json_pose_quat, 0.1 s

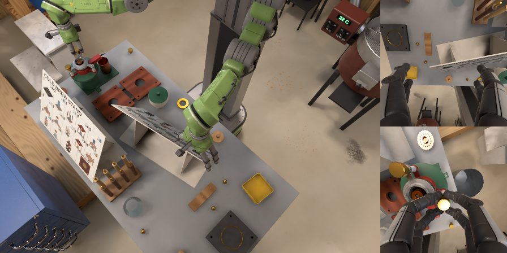R 516 -435 180, 0 0 -100, -32 -95 0, 3, tips 18 -10 146, 18 8 145, -18 9 146, -18 -9 145. L 503 331 314, 0 0 -100, 0 -100 0, 126, tips 18 74 147, 18 -74 147, -18 -74 147, -18 74 147. Base. Camera 762 532 1188, -31 -29 -90, -72 70 3
{"right": {"position": [0.516, -0.435, 0.180], "rotation": [0.002, 0.987, -0.161, -0.001], "gripper": 0.003, "thumb": [0.018, -0.010, 0.146], "index": [0.018, 0.008, 0.145], "middle": [-0.018, 0.009, 0.146], "ring": [-0.018, -0.009, 0.145]}, "left": {"position": [0.503, 0.331, 0.314], "rotation": [0.001, -1.000, 0.000, 0.001], "gripper": 0.126, "thumb": [0.018, 0.074, 0.147], "index": [0.018, -0.074, 0.147], "middle": [-0.018, -0.074, 0.147], "ring": [-0.018, 0.074, 0.147]}, "base": [0.000, 0.000, 0.000]}

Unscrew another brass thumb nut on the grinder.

{"right": {"rotation": [0.002, 0.914, -0.407, -0.002], "gripper": 0.014, "thumb": [0.019, -0.015, 0.146], "index": [0.018, 0.015, 0.146], "middle": [-0.018, 0.016, 0.147], "ring": [-0.018, -0.017, 0.146]}, "left": {"position": [0.503, 0.331, 0.313]}}
